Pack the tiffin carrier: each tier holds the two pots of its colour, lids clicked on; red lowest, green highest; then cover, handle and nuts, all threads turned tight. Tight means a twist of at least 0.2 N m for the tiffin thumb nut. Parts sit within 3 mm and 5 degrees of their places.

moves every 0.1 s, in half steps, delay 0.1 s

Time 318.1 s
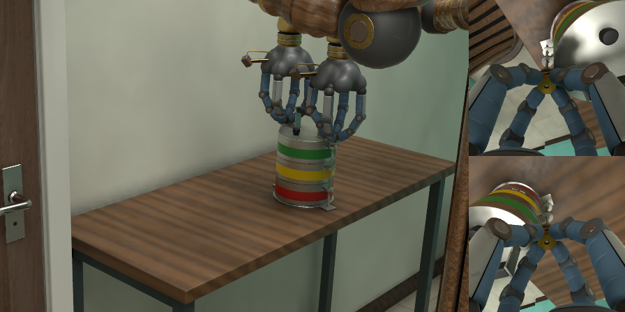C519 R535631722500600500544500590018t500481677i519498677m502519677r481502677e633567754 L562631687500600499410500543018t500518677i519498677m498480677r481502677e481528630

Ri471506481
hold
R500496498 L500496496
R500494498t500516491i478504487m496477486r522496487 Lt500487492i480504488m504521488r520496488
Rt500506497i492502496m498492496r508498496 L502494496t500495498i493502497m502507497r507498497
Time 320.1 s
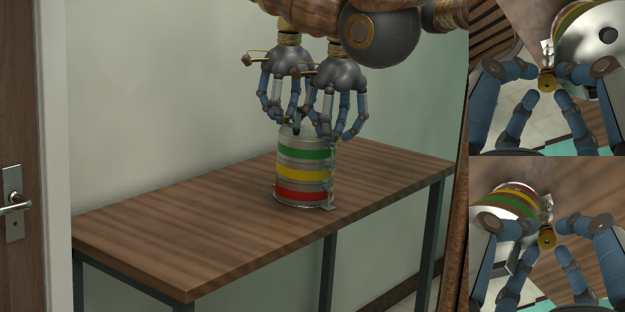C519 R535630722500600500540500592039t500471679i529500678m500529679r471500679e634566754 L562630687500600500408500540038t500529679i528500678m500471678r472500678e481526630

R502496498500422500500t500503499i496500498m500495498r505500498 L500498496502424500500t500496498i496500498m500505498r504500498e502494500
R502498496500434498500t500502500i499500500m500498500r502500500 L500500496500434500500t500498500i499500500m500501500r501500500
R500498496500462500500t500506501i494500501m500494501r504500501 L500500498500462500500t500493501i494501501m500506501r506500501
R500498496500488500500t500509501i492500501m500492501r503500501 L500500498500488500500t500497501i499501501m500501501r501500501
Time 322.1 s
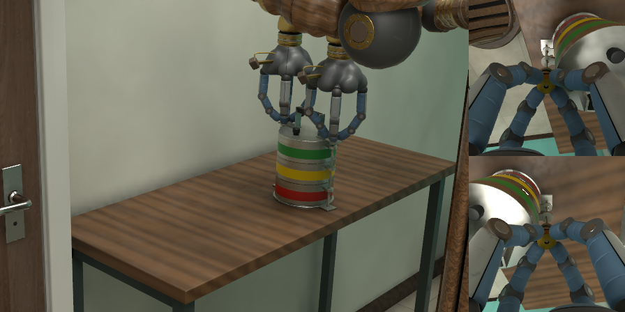C519 R535631722500600500518500598018t500481678i519499677m500519677r481501677e634566754 L562631687500600500402500519018t500518677i519499677m499481677r482501676e481526630

R500498498500532500500i473502483m499472482r525498484 L500500498500534500500i469502479m504532478r530497479
R500498498500526500500 L500500498500528500500
R500498498500516500500 L500500498500516500500
hold
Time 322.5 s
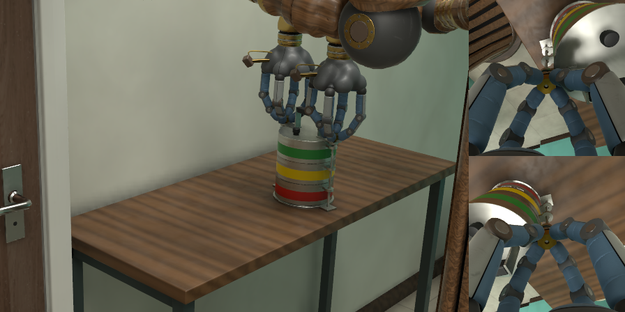C519 R535631722500600500541500591018t500481678i519499677m501519677r481501677e634567754 L562631687500600500409500542018t500518677i519499677m498481677r482501676e481527629

Li469503479m505532478
hold
Li469504479r530496479
hold
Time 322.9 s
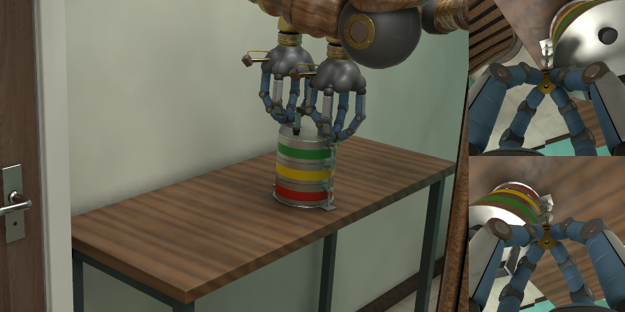C519 R535631722500600500543500590018t500481678i519499677m501519677r481501677e634568754 L562631687500600500410500544018t500518677i519499677m498481677r482501676e481528629

hold
R500496498m498473482r524497485 L500498496
R500494498t500515491i479502488m498479487r519498489 L500496496t500484491i476503486m504525485r523497486
Rt500505497i493501496m499492496r507499496 Lt500495497i491501496m501509496r508499496
Rt500499500i501500500m500501500r500501500 Lt500501500i501500500m500499500r499500500
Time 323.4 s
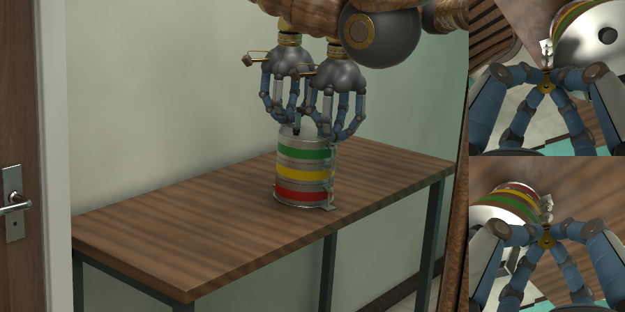C519 R535630722500600500543500590018t500481678i519499677m500519677r481501677e634567754 L562630687500600500410500544018t500518677i519500677m499480677r482501677e481528629

Rt500499500i501500500m500501500r499500500 Lt500501500
Rt500499500i501500500m500502500r499500500 Lt500501499i501500499m500499499r499500499
Rt500499499i502500499m500502499r498500499 Lt500502499i502500499m501499499r499500499
Rt500494500i506501500m500506500r494500500 Lt500506500i505500500m501495500r495500500
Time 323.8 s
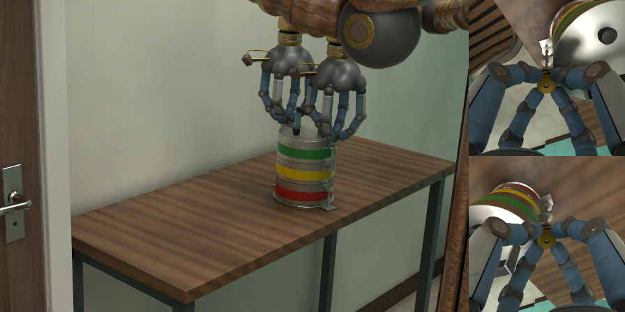C519 R535630722500600500543500590023t500478679i521499678m501521678r479501678e634567754 L562630687500600500410500544023t500520677i521499677m498478678r479501677e481527629

Rt500492500i507501501m500507501r492500501 Lt500507501i507501501m502493500r492499501
Rr494499501 Lt500506502m501494501r493499502
Rt500497500m500504501
Lt500502501i502500501
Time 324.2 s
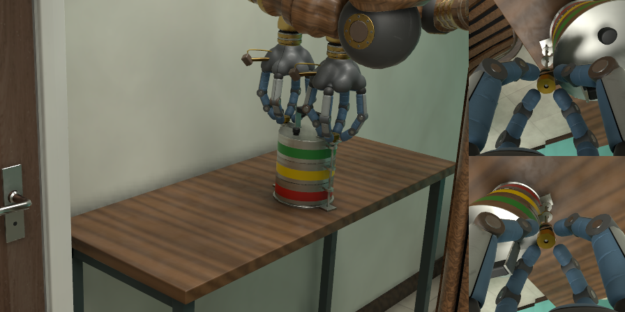C519 R535630722500600500544500590036t500471678i527500678m501527678r472501678e634567754 L562630687500600500410500544035t500527678i527500678m500472678r473500678e481527629

Ri501500500
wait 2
R502498496502464500500r499500501 L500498498500464500500e506492504
R502500496502430500500t500502501i499500501m499499500r501500501 L500498498500426500500t500499500i499500500m500501500r501500500
R502498496500424500500t500503499i495500498m499494498r505500498 L502498498500418500500t500497499i496500498m500503499r503500499e506492504
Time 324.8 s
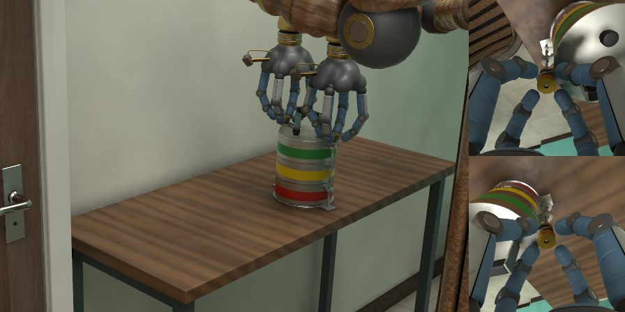C519 R535630722500600500533500594039t500470678i529500678m501529679r471500678e634566754 L562630687500600500406500534038t500529679i529500679m500471678r471500678e481526630

R500498496500434500500t500501500i499500500m500498500r502500500 L502500496500428500500t500498500i498500500m500501500r501500500
R500498496500460500500t500505500i495500500m500496500r505500500 L500498496500458500500t500494501i493500501m500506501r506500501
Rt500509501i497500501m500497501r503500501 Lt500497501i492500501m500509501r509500501
Rt500504500m500496500r505500500 Lt500495500i495500500m500504500r505500500
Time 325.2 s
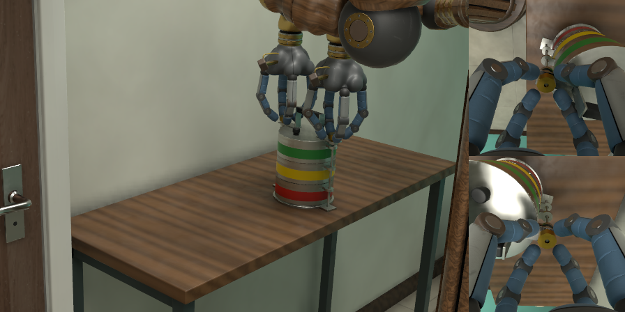C519 R535630722500600500487500599033t500473679i526500678m500526678r474500679e634565754 L562630687500600500401500484033t500526679i526500679m500473678r473500679e482525630

Rt500505500i495500500m500495500r505500500 L500498498500500500500t500495499i495500499m500506499r505500499
Rt500501500i495500500m500495500r505500500 Lt500492496i488500494m500510494r510500494
Rt500508496i490500495m500490495r510500495 Lt500487492i478500487m500521488r520500488
Rt500517490i478500486m500478486r522500486 Lt500487492i478500487
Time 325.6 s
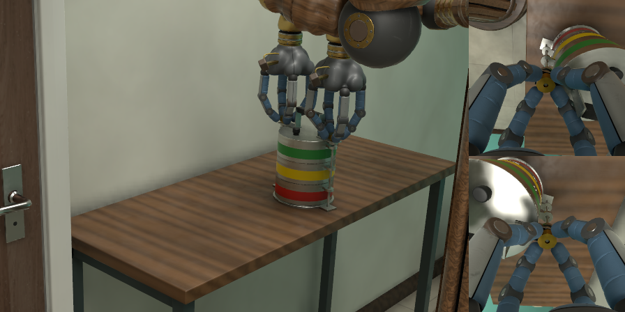C519 R535630722500600500486500599023t500479679i522500679m500522679r479500679e634565754 L562630687500600500401500483022t500520679i522500680m500478679r480500679e482525630

Rt500520488i474501482m500473482r526500482 L500498496t500489493i480500488m501518489r517500490
R500498498500506500500t500517490i477501485m500476485r523500485 L500504496502506500500t500487493i476500486m501522487r520499488
R500498498500514500500t500518490i476501485m500475485r523500485e496498500 L500510498500514500500i477500486
R500498498500524500500t500518489i475502484m500474483r525500484 L500510498500526500500t500485491i474500484m502524485r522499486
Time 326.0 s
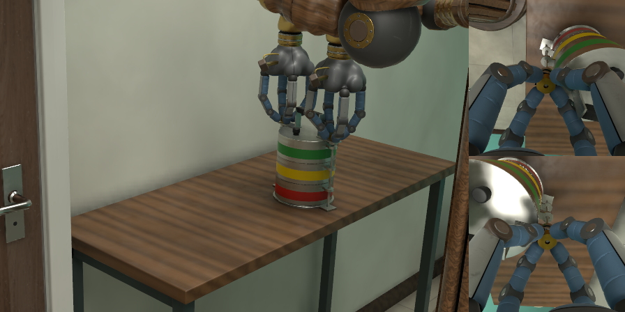C519 R535630722500600500490500599020t500481678i520499678m500520678r481500678e634564754 L562631687500600500401500487019t500519677i520500678m498480678r481501677e482526630

R500498498500532500500t500519489 L500510498500536500500t500483490i471500481m503527483r526498484e500506502
R500498498500538500500m498473483 L500508498500542500500t500481488i468501478m504530480r529497481
R500498498502540500500r525498484 L500508496500544502500t500480488i466502477m505531479r530496480
R500498498502538500500i474505484 L500508496500544500500m506531479r530495480
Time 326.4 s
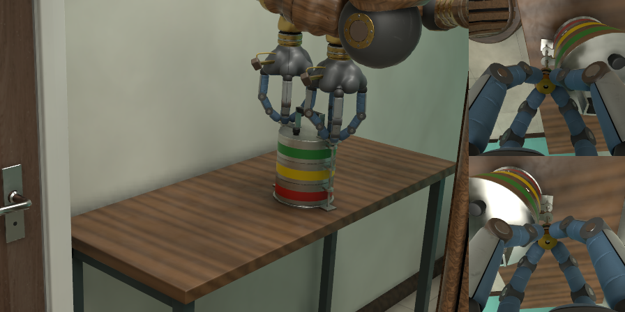C519 R535631722500600500511500599019t500481678i520497678m502520678r481501677e634566754 L562631687500600500400500510018t500518677i520499678m496480677r482503677e482526630

R500498498500536500500e500504500 L500508496500542500500i467504478m508531480r530493480
R500498498500532500500t500517489i475507484m495474483r524495484 L500508496500536500500i467506478m509531480r530492480
R500498498500526500500i476508484m494475483r524493484 L500506496500530502500t500481488i468508478m511531479r529491480e500504502
R500498498500516500500 L500506496500518502500
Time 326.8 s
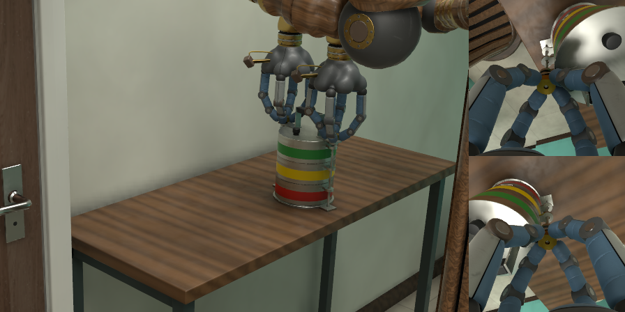C519 R535631722500600500538500593018t500482678i519496677m504520677r481504677e634567754 L562631687500600500408500539017t500518677i519496677m494481677r482505676e481528630

Rt500518489i475509484m493474483r524492484 L500506496500508500500i468509478m512530480r529489480
Rt500519488i473509482m492472482r526492482 L498506496
Rt500520487i472509481m492471481r528492481 Li468511477r529488480
Ri472509481r528492481 Lm512531479
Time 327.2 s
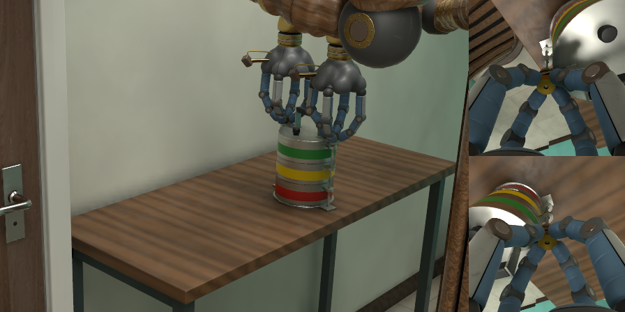C519 R535631722500600500544500590018t500482677i519497677m503519677r481503677e634568754 L562631687500600500412500547017t500518677i519496677m495481677r482504676e481527630

Rt500521487i472510481r528491481
Rm493471480
R502496498 L498498496t499480487i468511477m513530479
R502494498t500516490i478506486m496477486r522496486 L498492496t499485491i475504484m505524485r522493486
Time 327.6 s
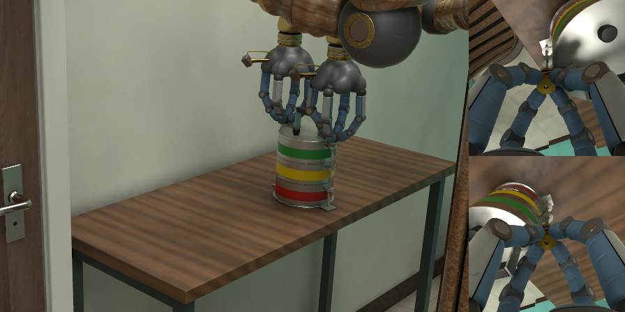C519 R535631722500600500544500590018t500482677i519499677m502519677r481501677e634568754 L562631687500600500412500547017t500518677i519498677m496481677r482501676e481527630

Rt500506497i492500496m498492496r508499496 L498492496t500495497i491501495m503509496r508499496
Rt500499500i501497500m501500500r500501500 Lt500501500i499497500m499500500r499503500
Rt500499500i502497500m501501500r499501500 Lt500501500i500498500m499499500r498503500
Rt500499499i502498499m500501499r499501499 Lt500501499i500498499m499499499r498502499
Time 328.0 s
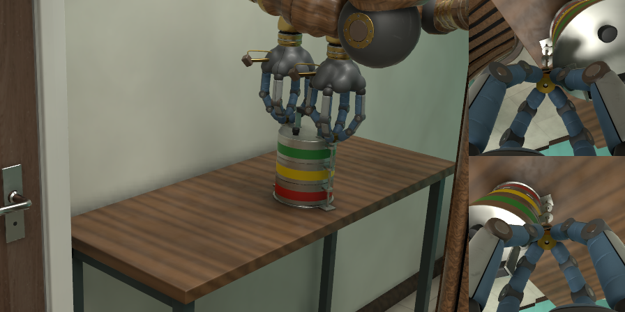C519 R535630722500600500544500590020t500481678i520500677m502521678r480500678e634567754 L562631687500600500412500547020t500519677i522500678m497480678r482499677e481527630

Rt500499499i502498499m500502499r498500499 Lt500502500i501498499m500499499r498501500
Rt500494500i506499500m499505500r494500500 Lt500506500i505499499m501495499r494500500
Rt500492501i507500502m499508501r493499501 Lt500508501i507500500m503493501r493500501
Ri505501502m498505501 Li506501500r493500501
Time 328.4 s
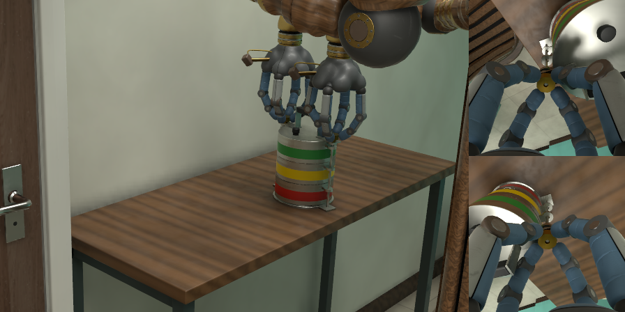C519 R535630722500600500544500590026t500478677i523498677m502524677r477501677e634567754 L562630687500600500412500547026t500523677i524498678m496477677r478501677e481527630

Ri503502501 Lt500504502i503502501m502496502r495500502
Rr498500501 Lt500503501m501498501
Lt500502501m501499501
Lt500501500m501500500
Lt500499500r500499500
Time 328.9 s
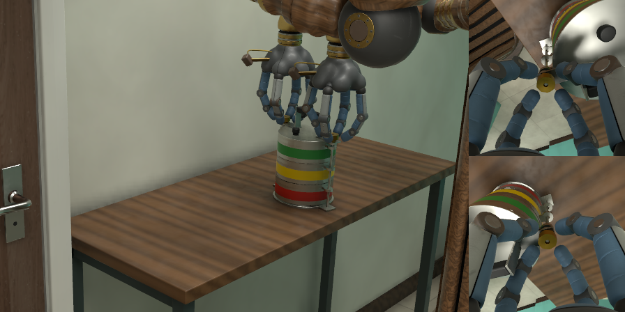C519 R535630722500600500544500590038t500471679i529500678m500529678r471500679e634567754 L562630687500600500412500547040t500530679i529500679m500471679r471500679e481527630

hold
R500498496500494500500 L502498496502492500500
R500498498500464500500 L500498496502460500500e502494500
R500498498500434500500t500501500i499500500m500499500r501500500 L500498496500426500500
R500498498500426500500t500503499i496500499m500496499r505500498e496484502 L500498496500418500500t500496499i495500498m500505498r505500498e504494502
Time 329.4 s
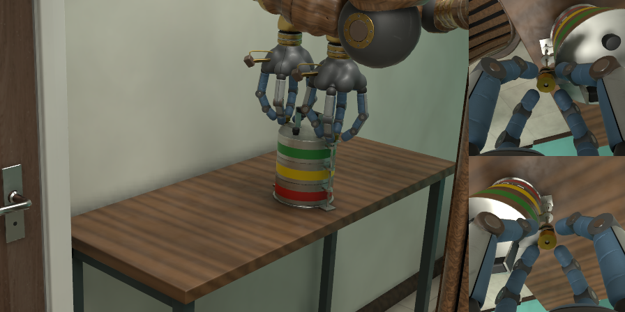C519 R535630722500600500526500597038t500471679i529500678m500529678r471500679e634567754 L561630687500600501404500527039t500529679i529500679m500471679r471500679e481526629

R500498498502434500500t500501501i499500501m500499501r502500500 L500500496500428500500t500498500i498500500m500502500r502500500
R500498498502462500500t500506501i494500501m500495501r507500501 L500500496500458500500t500493500i493500500m500507500r507500500
R500498496500488500500t500504501m500497501r503500501 L500500496500486500500t500496501i492500501m500508501r508500501
Rt500506500i495500500m500495500r505500500 Lt500495500i496500500m500504500r504500500
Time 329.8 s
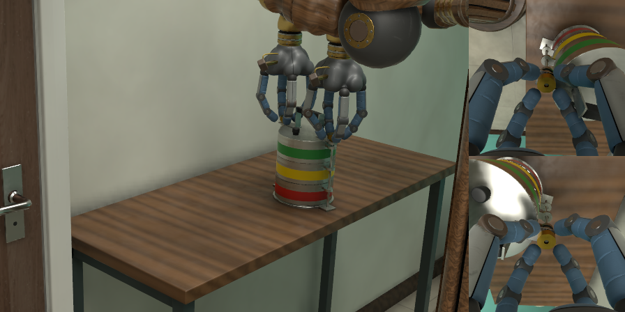C519 R535630722500600501487499599030t500475679i525500679m500525679r475500679e634564754 L561630687499600500401500484030t500524679i525500679m500475679r475500679e482525630

Rt500505499i494500499m500494499r505500499 Lt500495500i495500500m500505500r505500500
Rt500505497i492500496m500493496r508500496 Lt500492496i490500494m500510494r510500494
Rt500512494i483500491m500483491r518500491 Lt500486491i479500487m500521487r521500487
Rt500512493i482500490m500483490r519500489 Lt500491494i485500491m500514491r514500491
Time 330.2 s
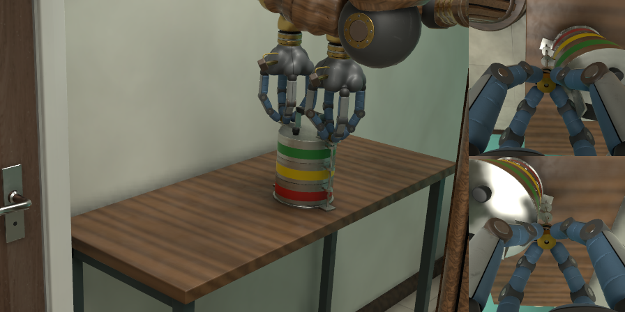C519 R535630722500600500487500599020t500481678i519500678m500520678r480500678e634564754 L561630687500600500401500484019t500519678i520500678m500481678r481500678e482525630

Rt500513493i482500490m500483490r519500489 Lm500514492
R500498498500506500500m500483490r519500489 L500502498502506500500t500488493i480500488m500519489r518500489
R500498498500514500500 L500510498500514500500t500487492i478500487m500521487r521500488e500506502
R500498498500522500500m499483491 L500510498500526500500t500485491i476500485m501523486r522500486e500506502
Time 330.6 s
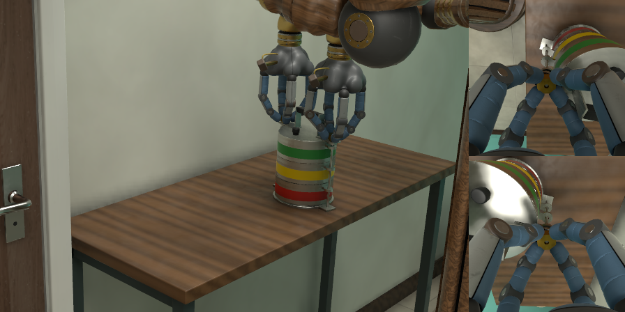C519 R535630722500600500490500600018t500481678i518500678m501519677r480501678e634564754 L562631687500600501401500487018t500519677i519500677m499481677r482500677e482525630

R500498498500532500500t500513493i481501489m498482490r520499488 L500508498500536500500t500483490i473501483m501526484r526499484e496512500
R500498498500538500500t500515492i479502487m497479488r523497487 L500508498500542500500t500481488i471502481m503529481r529498481e498514502
R500498498502540500500t500517490i476503485m496477486r525496485 L500508498500544500500t500480487i470504479m504530479r531496479e500510502
R500498498502540500500i475504484m494475485r525494484 L500508500500544500500i470506480m506530480
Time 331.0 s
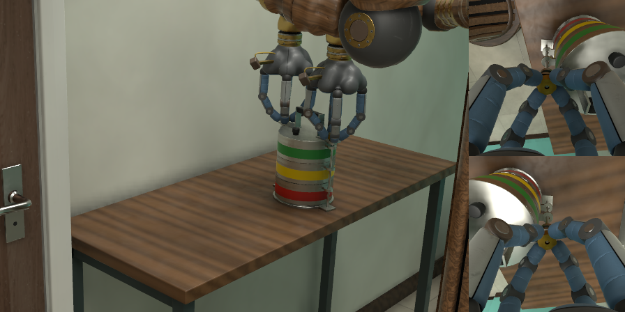C519 R535630722500600500515500599018t500481678i519497678m504519677r481504678e634566754 L561631686500600500401500514017t500519677i518496677m495482677r481504677e482526630

R498498498500538500500i475506485m492476486 L502506500500542500500i471508481m509530480r531493479
R500498498500534500500i476508485m490477486r524490485e500504500 L502506500500538500500i471510481m511530480r530491479
R500498498500528500500 L502506498500532500500
R500498496500516500500 L500506496500520500500t500479487i470512480r529490480
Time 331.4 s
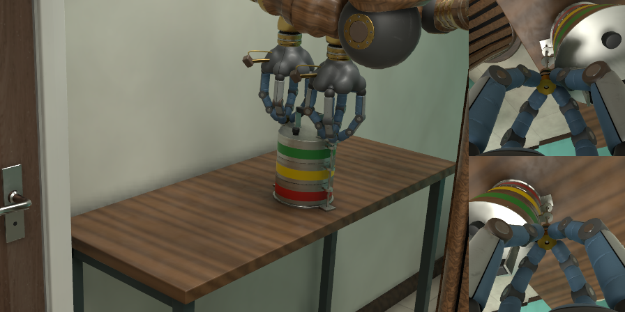C519 R535631722500600500541500591018t500481678i518498677m502519677r481502678e634567754 L562631687500600500409500542017t500519677i518495677m495482676r483504676e481527630

Ri477506486
Li470513479m511530480r529489480
hold
L500506496
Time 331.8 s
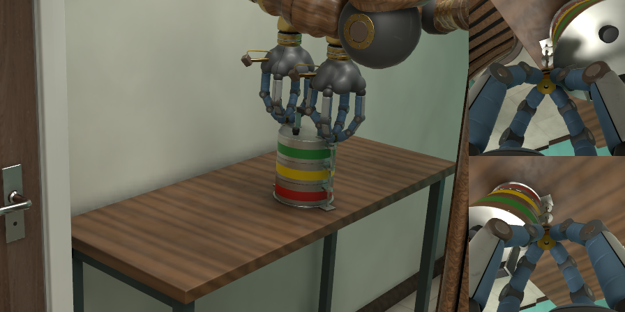C519 R535631722500600500545500590018t500481678i518500677m500519677r480500678e634567754 L562631687500600500412500547017t500519677i520500677m500482677r483501676e481527630

Rt500516490i478504486m497478486
Li468506478m504529480r528494481
hold
R502498496500498500500i477503486m497477486r526495484 Lm502529481r527495482
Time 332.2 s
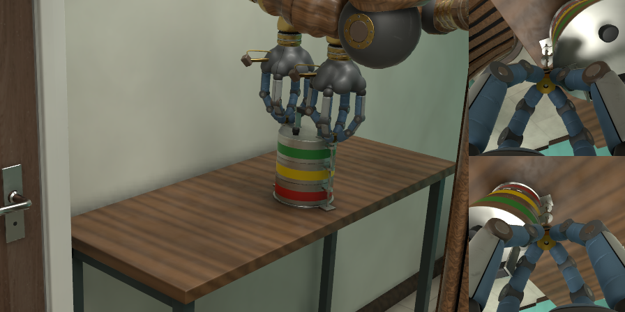C519 R535631722500600500545500589018t500482678i517501677m499519677r480500678e634567754 L562631687500600500412500547017t500519677i520502677m503482677r484499676e481527630

R502496496500484500500 L498498494
R502496494500474500500t500513493i482502490m498482490r521497488 L498492494t500484491i475503485m501523486r521497487
R502496494500480500500t500504498i494500497m500494497r508500497 L498492494t500495497i491501496m500508496r508499496
Rt500499500i501499500m502500500r500502500 L500492496t500501500i501500500m500500499r500501500
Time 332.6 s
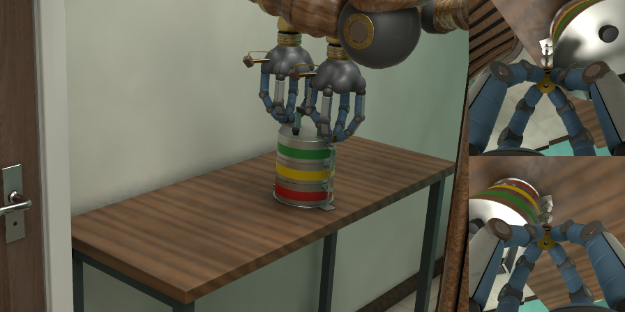C519 R535631722500600500533500594018t500482678i517502677m497519677r480498678e634567754 L562631687500600500412500547018t500519677i520502678m503481677r483498676e481527630

Rt500499500i502499500m502501500r499502500 Lt500501500m500499500r499500500
Rt500498499i502499499m501501499r498501499 Lt500501499i501500499m500499499r499500499
Rt500498499i501499499m501501499r498501499 Lt500502499i501500499m500499499r499500498
Rt500494500i506499499m501505499r495500499 Lt500505500i505500500m500495500r494500500
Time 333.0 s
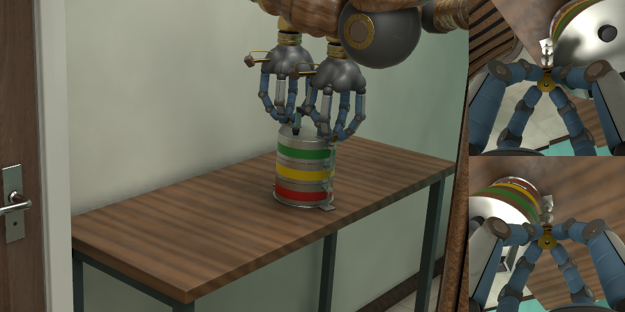C519 R535630722500600500532500595024t500479677i521501677m498523678r478500678e634567754 L562630687500600500412500547023t500522677i523502678m502479677r480499677e481527629

Rt500493501i508499501m501508500r494500501 Lt500507501i506499501m499493501r491501501
Rt500494501m501508501 Lm498493502r492501502
Rt500496501m501503502r497500501 Lt500503501i503498501
Rr498500500
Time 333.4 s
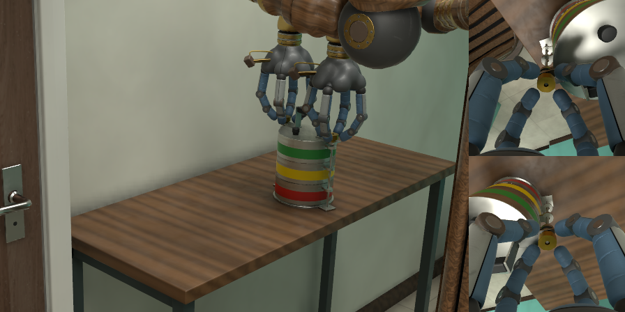C519 R535630722500600500532500595039t500471678i528501678m500530679r472500679e634567754 L562630687500600500412500547037t500528678i528501679m501472678r472500678e481527629

Lt500501501r499500501
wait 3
R500496498502480500500 L500500496500462500500e500496500
R502496500502458500500t500501500i499499500m500499499r501500500 L498500496500424500500e502490500
R502498498500444500500t500503499i497499499m500494498r504500499 L498498496500416500500t500496498i495500498m500504498r505500498
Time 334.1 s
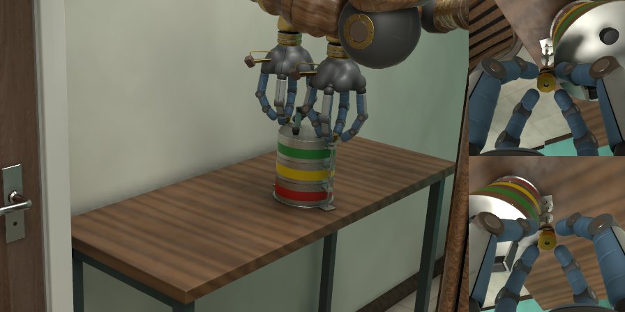C519 R535630722500600500526500597038t500471679i528501678m500529679r471500679e634566754 L561630687500600500407500536038t500529679i529500679m500471679r471500679e481526629

R502498496500440500500t500502500i499500500m500497499r502500500e500488502 L500498496500428500500t500498500i498500500m500502500r502500500e502494500
R500498496500462500500t500506500i494500500m500496500r506500500 L500498498500458500500t500493500i493500500m500507500r507500500
Rt500508501i492500501m500497501r503500501 L502498498500486500500t500498499i498500499m500502499r502500499
R500498498t500504501i496500501r504500501 Lt500489495i484500492m500516492r516500492
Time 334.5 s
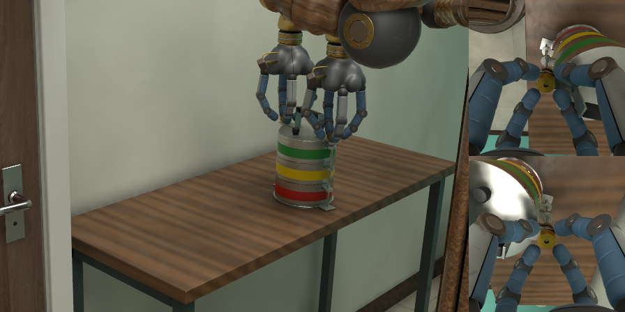C519 R535630722500600500488500599032t500474679i526500678m500525678r474500678e634564754 L561630687500600500401500486032t500526679i526500678m500474678r474500679e482524630

Rt500504500i495500500m500496500r505500500 L500500496t500497501i497500501m500503501r503500501
Rt500502499i499500499r503500499 Lt500499502i504500502m500499503
Rt500509495i488500494m500489494r511500494 Lt500499499i494500497m500504498r504500498
Rt500516491i479500487m500480488r520500487 Lt500488492i480500487m500519487r518500488
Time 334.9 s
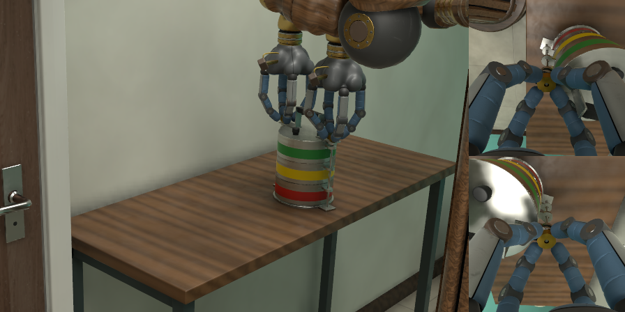C519 R535630722500600500488500599023t500479679i521500679m500522679r478500679e634564754 L561630687500600500401500485023t500521679i522500678m500479678r479500679e482524630

Rt500518489i476500485m500477485r524500485 Lt500484489i474500483m500525483r525500482
Rt500516491i478500487m500480488r521500487 Lt500489493i481500489m500518489r518500489
Rt500519489i474501484m499476485r525499484 Lt500489493i480500488m500519488r518500488
R500498498502506500500t500520488i472501482m499474483r527499483 L500502498502506500500t500487492i477500486m500522486r521500486
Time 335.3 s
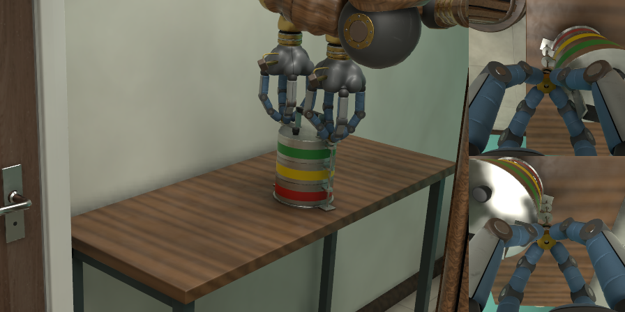C519 R535630722500600500488500599019t500481678i519499677m501519677r480501678e634564754 L561631687500600500401500485018t500519676i520500676m500481676r482500676e482524630

R500498498502514500500t500521488 L500508498502514500500t500484490i474500483m500525483r524500483
R500498498500524500500 L500508498500526500500i472500482m500526483r525499483
R500498498500532500500 L500508498500536500500t500484490e500508502
R500498498500538500500t500520488m496474483r527496483 L500508498500542500500i474502483m503526483
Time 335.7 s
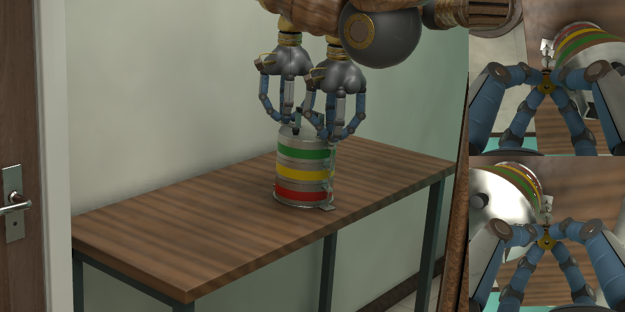C519 R535630722500600500501500600019t500481678i518498677m503520677r480502677e634565754 L561631686500600500400500499018t500519676i519498675m498481675r482502675e482526630

R500498498500540500500t500519488i473504483m495474484r526495483e500506500 L500506500500546500500i474504484r526496483
R500498498502540500500t500518489i474506484m493475485r526493484 L500506500500546500500i475506484m507526483
R500498498502538500500 L500506498500542500500i475509484m509526483r526492483
R502498498500532500500i475509484m491476485r526491484 L500506498500536500500i474511483r525490484e500508502
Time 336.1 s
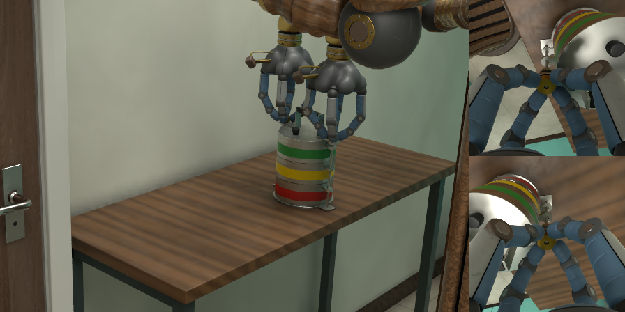C519 R535630722500600501530499595018t500482678i518496677m505519677r480504677e634566754 L561631687500600500405500531017t500519676i519494675m494482675r483506675e481526630

R502498498500526500500 L498506498500532500500i474513483m511525484r524488484
R502498498500516500500i476511485m489476486r524490485 L498506496500520500500i473516482m512524483r523486484
Rt500517490i476512485m488477485r524489485 Lt499484490i473518482m514524484r523484485
Li473519481r523483484
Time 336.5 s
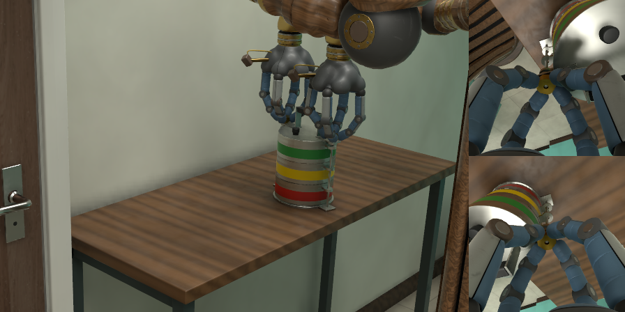C519 R535630722500600500545500589017t500482678i518497677m505519677r480503677e634568754 L562631687500600500412500547016t500519675i519492675m494483675r483506675e481527630

Rm487477486r524489485
Lt499484489i472520480m515524483r523482484
Rt501517490i477510486m487477486
Lt499483489i472521480m515524483r522481484
